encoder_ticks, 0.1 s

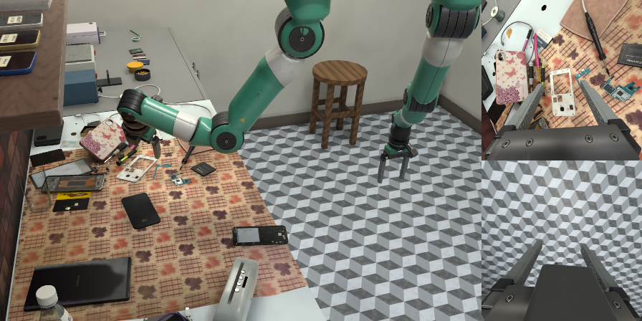R joints 25 19 36 0 -55 -25, 274 -327 533, 0 0 -100, 0 -100 0, 80. L joints 75 26 91 -144 110 -103, 234 551 835, 55 -10 -83, -59 -75 -30, 76. Torso joints 219. Base. Camera -993 631 1562, 81 -24 -54, -29 -96 0
2331,2261,2460,2048,1423,1764,80,2901,2349,3083,411,3298,875,76,219,0,0,2048

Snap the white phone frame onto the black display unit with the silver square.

2331,2262,2458,2048,1424,1765,80,2894,2447,2864,387,3283,870,76,219,0,0,2048
